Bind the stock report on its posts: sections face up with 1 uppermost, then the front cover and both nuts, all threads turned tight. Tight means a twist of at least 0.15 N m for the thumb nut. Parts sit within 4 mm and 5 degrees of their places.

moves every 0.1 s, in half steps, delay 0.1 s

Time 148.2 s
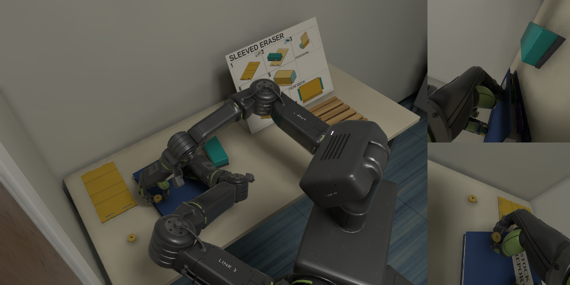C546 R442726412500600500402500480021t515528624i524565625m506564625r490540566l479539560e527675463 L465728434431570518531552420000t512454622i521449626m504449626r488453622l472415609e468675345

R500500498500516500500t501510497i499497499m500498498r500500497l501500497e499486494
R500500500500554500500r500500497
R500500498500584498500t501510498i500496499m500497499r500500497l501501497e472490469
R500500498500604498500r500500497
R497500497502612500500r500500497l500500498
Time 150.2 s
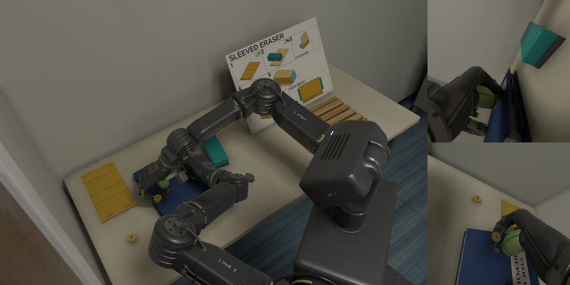C546 R443726412500600500403500477019t515529624i524564625m506563625r490541564l479539558e527674463 L465728434431570518531552420000t512454622i521449626m504449626r488453622l472415609e468675345

R500500498501572498500i499494499m500496499r500500497l501500498
R500500498501590498500t502509498i499495499m500497500l500500498
R498500499502602500500t503507498i500497499m500499500r500500497l500500498
R498502499502610500500t503505499i500498499l500500498
R500500498502608500500t503505499m500501500r500501498l500501498
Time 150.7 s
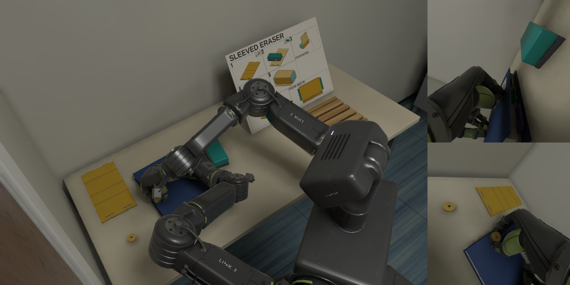C546 R443726412500600500419500559018t513529624i524563625m506562625r490540560l479540554e518667450 L465728434431570518531552420000t512454622i521449626m504449626r488453622l472415609e468675345

R500500498502592500500t504504499i500499500l500501499
R498500499502566500500r500501501l500500501
R498500500502534500500i500499500r500500502
R500500500t504506499l501499502
R500500500500502500500t504508498i499498499m500498499l501500500
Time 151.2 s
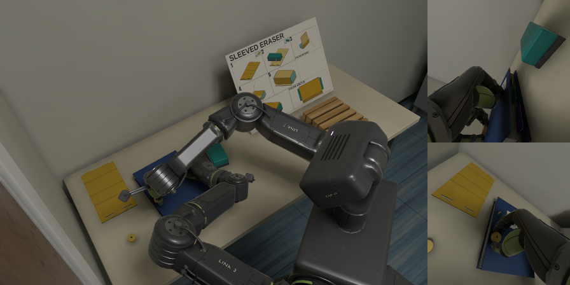C546 R443726412500600500457500590019t514528624i524563625m506563625r490541561l478540555e512667438 L465728434431570518531552420000t512454622i521449626m504449626r488453622l472415609e468675345

Rt504509498i499497499r500501499
R498500500500496500500t502505499i500498500m500499500
R498500500500488500500t500501500i501500500m500500501r500499500
R498500500500468500500t500498500i500502500m500502500r500499501l500500501
R499500502498432500500t500496500i500504500m500504500
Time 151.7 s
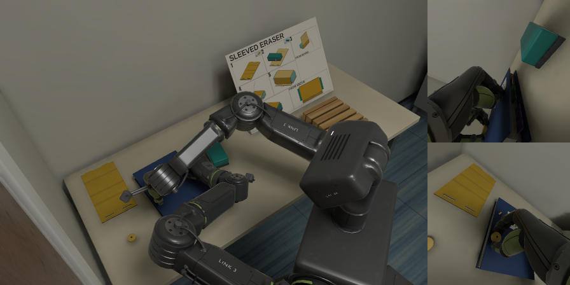C546 R443726412500600501447499585020t514528624i524564625m506563625r490541561l479540555e513666440 L465728434431570518531552420000t512454622i521449626m504449626r488453622l472415609e468675345

R500500502498402499500t500495500i500505500m500505500
R503500503500392500500m500504500
R500500502500394502500t501504500i500499500m500499500r500500505l500499504
R500498500498402500500t502509499i499496500m500496500r500500504l500499503e542522556
R500498500498410500500t502513497i499494499m500494498r500501500l501500500
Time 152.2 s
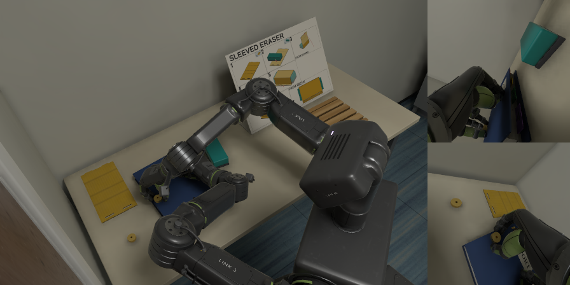C546 R443726412501600500400500508023t515528624i524566625m506566625r490540565l478539558e525670459 L465728434431570518531552420000t512454622i521449626m504449626r488453622l472415609e468675345

R498498500499434502500t501512497i499495499m500495498r500500497e518518525
R496498501499464502500i500495499m500496499l501501497
R498498500500506500500r500500497l500500498
R498500500500546500500m500498500l500500498
R500500500500578498500t499511497r500500497l500500498e475494473
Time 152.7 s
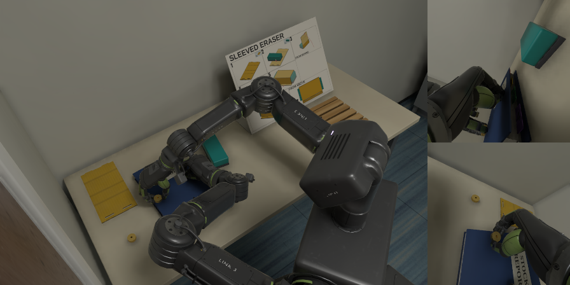C546 R443726412500600500400500492018t515530624i524564625m506562624r490541561l479540555e527670461 L465728434431570518531552420000t512454622i521449626m504449626r488453622l472415609e468675345

R500500500500600498500m500497499r500500497l500501498e460504458
R498500499502612500500t502511497i499495499l500501498
R498500499502616500500t504511498r499501498l500501498
R498500499502604500500
R500500498502584500500t504510498i499497499e460490425
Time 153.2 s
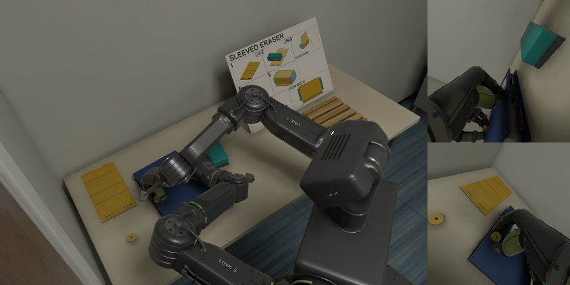C546 R443726412499600499437500578017t513530624i524563625m506562624r490541557l478541552e514669445 L465728434431570518531552420000t512454622i521449626m504449626r488453622l472415609e468675345

R500500500502546500500t502505499i500499500m500499500
R498500500501506498500t500499500i500501500m500501500r501499501l500500501
R499500502500460498500t500497500i500502500m500503500
R499500502500418500500t500496500i500505500m500505500
R500500502498396500500t500497500
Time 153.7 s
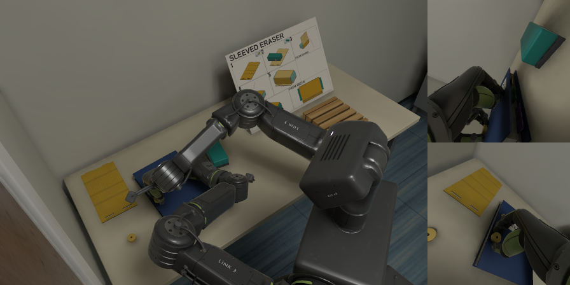C546 R442726412500600500429500570023t513526624i524565625m506565624r491540558l478541553e516668447 L465728434431570518531552420000t512454622i521449626m504449626r488453622l472415609e468675345

R500500502498392500500t502502500i500498500m500499501r500500504l501498504
R500500502500396500500t502506499i499497500m500499500r499500508l501498507
R500500500500404500500t503510498i499496499m500497499r499500505l501499504e537518547
R500498500499420502500t502513497i499496499m500496498r499501499l500501499
R498498500499446502500r500500497l501500497
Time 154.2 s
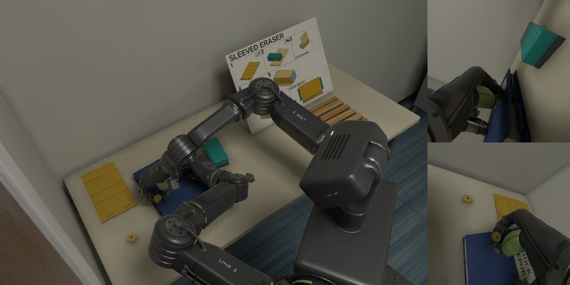C546 R443726412500600501401500487019t516530624i523564625m506564624r490541563l479540557e527673462 L465728434431570518531552420000t512454622i521449626m504449626r488453622l472415609e468675345

R496498501498478500500i500496499r500500497l501500498
R498498499500522500500t499510498i500495499r500500497l500501498
R500500498500560498500t499510497l500500498
R500500498500588498500m500499500r500501497l500500498e469486464
R498500500500606500500t502510497r500501497l500501498
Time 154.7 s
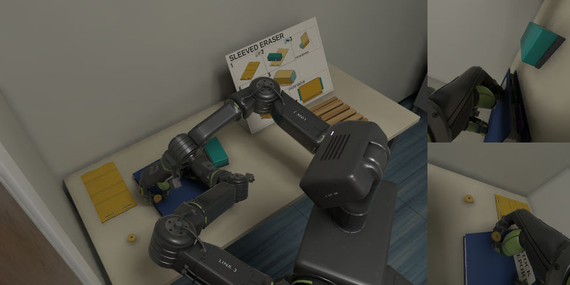C546 R443726412500600500400500506018t514530624i524564625m506563624r490541559l479540554e526671461 L465728434431570518531552420000t512454622i521449626m504449626r488453622l472415609e468675345

R498500500502616500500l500501498
R498500500502614500500t504510498r500501498
R498500499502598500500
R500500500502572500500t503508498i499498499
R500500500502532500500t501502499i500499500m500499500
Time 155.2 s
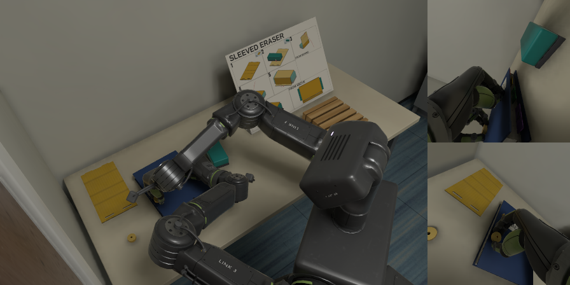C546 R443726412499600500451500587018t513530624i524563625m506563624r490542556l478541552e512669441 L465728434431570518531552420000t512454622i521449626m504449626r488453622l472415609e469675345

R499500502500490500500t500499500i500502500m500501500r500500501
R499500502500442498500t500497500i500504500m500503500
R501500504500408500500t500496500i500505500m500505500
R501500504500394500500m500503500
R500500502500392500500t501501500i500499500m500500501r500498509l501498508
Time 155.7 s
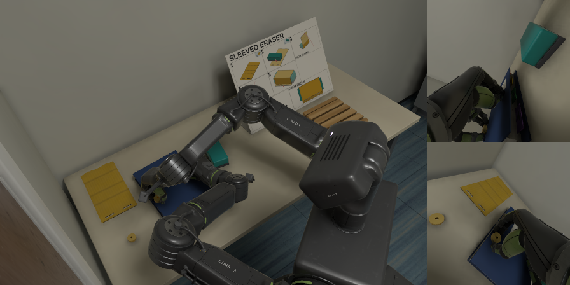C546 R442726412500600500412500547027t513525624i524568625m506567624r490542557l478541552e520670453 L465728434431570518531552420000t512454622i521449626m504449626r488453622l472415609e468675345

R500498500498400500500t502506499r500498508
R500498500498410500500t502511498i499496499m500497499r500500504l500499504e535520543
R500498500499430502500t502512497i499496499m500496498r500500497l500500498
R498498500499456502500t501510498r500500497
R498498500498496500500m500498500r500500497l501501498
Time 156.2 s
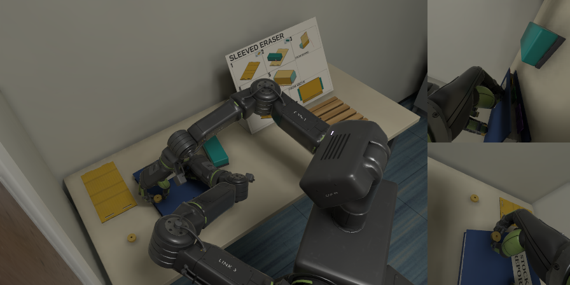C546 R443726412500600501403500477019t516530624i523565624m506563623r490540562l479539556e527675463 L465728434431570518531552420000t512454622i521449626m504449626r488453622l472415609e468675345

R498500499500540498500r500500497l501501498
R498500499500574498500t499509498i500496500m500498500l501501498e477484472
R498500499500598498500t500510498r500501497l500500498
R498500499502610500500m500497499l500500498e451484437
R498500499502616500500t503510498i499496499l500500498
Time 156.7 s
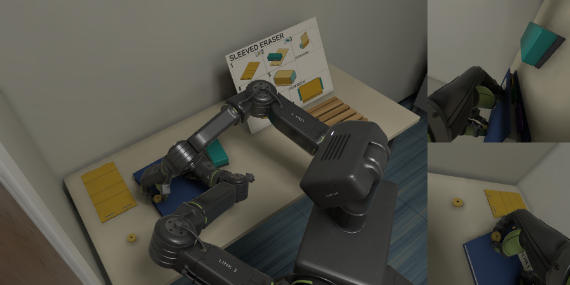C546 R443726412500600500410500543018t514530624i524564625m506563624r491541558l479540553e521671455 L465728434431570518531552420000t512454622i521449626m504449626r488453622l472415609e468675345

R498500499502608500500t503511497r499501498l500501498
R500500500502590500500t504511497
R500500500502558500500t502506499i500499500m500499500r500501500l500501500
R498500500502516500500t500499500i501500500m500499500r501499501l500499501
R499500502500470500500t500497500i500502500m500502500l500499501
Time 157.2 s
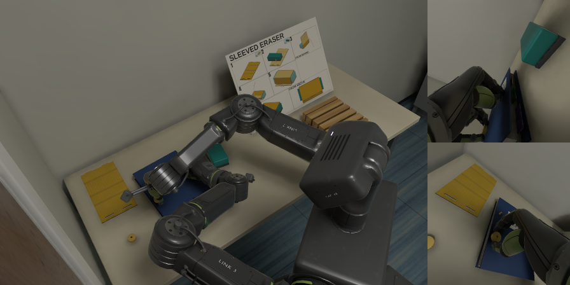C546 R443726412500600500453500588018t513530624i524564625m506563624r490542557l478541551e512671441 L465728434431570518531552420000t512454622i521449626m504449626r488453622l472415609e468675345

R499500502500426500500t500496500i500504500m500504500
R500500502500400500500t500497500i500505500m500505500
R502500501500392500500i500503500m500503500
R500500502498394500500t502504500i500499500m500500501r499499508l501499507
R500500500498400500500t502509499i499496500m500497500r499500507l501499506e541522552
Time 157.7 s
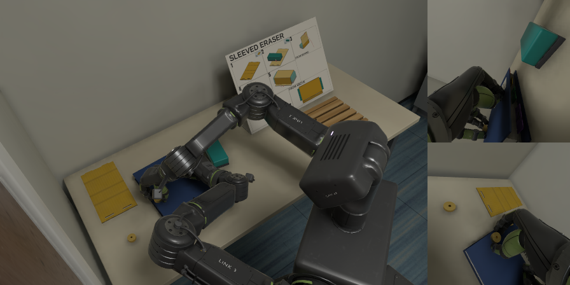C546 R442726412500600501402500520027t514526624i524568625m506567624r491540559l479540554e523673458 L465728434431570518531552420000t512454622i521449626m504449626r488453622l472415609e468675345

R500498500499414502500t502513497i499494499m500495499r499501502l500500502e530508534
R498498500499442502500r500500497l500500498
R497498503498478500500t500510497i500496499m500496499r500500497l501500497
R496500501500524498500i500496499r500500497l501501498
R498500500500560498500m500498500l501501498
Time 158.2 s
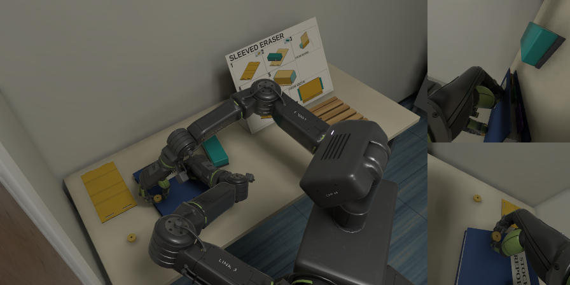C546 R443726412500600500401500484018t516530624i524564625m506563624r490540560l479539555e527674462 L465728434431570518531552420000t512454622i521449626m504449626r488453622l472415609e468675345

R500500498500584500500r500501497l500501498
R498500500500600500500l500500498
R498500500501610498500r500501498l500501498
R498500500501614498500e445478412
R498500500502602500500
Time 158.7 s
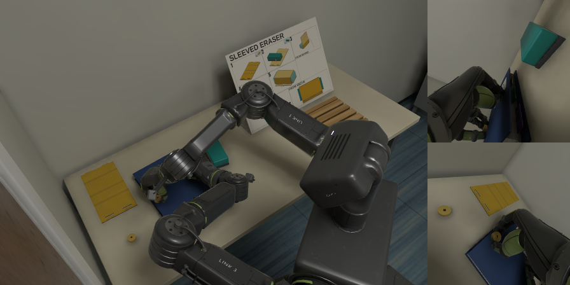C546 R443726412500600499426501567018t514530624i524563625m506563624r490542557l479541552e517667447 L465728434431570518531552420000t512454622i521449626m504449626r488453622l472415609e468675345

R500500500502582500500t503510498r499501499l500501499
R500500500502548500500
R500500502502520500500
R500500502
hold
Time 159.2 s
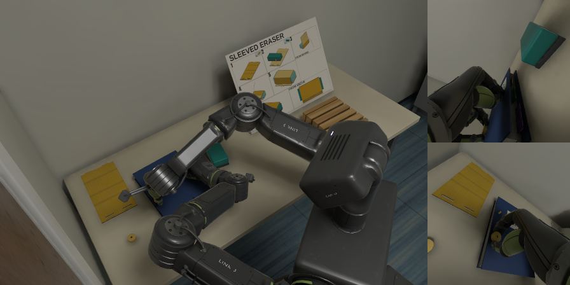C546 R443726412500600500457500590018t514530624i524563625m506563624r490542556l478542551e512667438 L465728434431570518531552420000t512454622i521449626m504449626r488453622l472415609e468675345

R500500502500500500500t503508498i499498500
R499500502500494500500t501503500i500499500m500499500
R499500504500482500500t500499500i500501500m500501500
R499500504500448500500t500497500i500503500m500503500
R499502502500412500500t499497500i500505500m500505500
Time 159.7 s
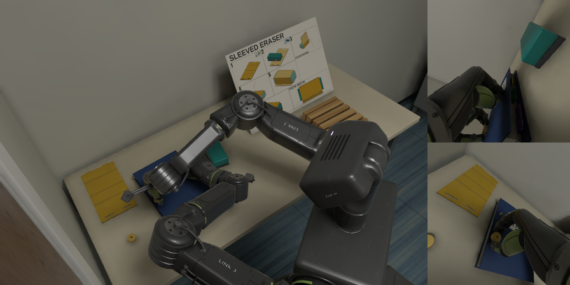C546 R442726412500600500440500580022t515528624i524565625m506564624r490542556l478542551e514666443 L465728434431570518531552420000t512454622i521449626m504449626r488453622l472415609e468675345

R501500504498396500500i500502500
R503500503498392500500t499501500i500497501m500498501r500498510l501497509
R500500500499398502500t500506499i500499500m500498500l501497508
R500500498499408502500t501510498i500498499m500496499r500499506l500498505e533522544
R498500500499424502500t501514496i499496498m500495498r500501497l500501498
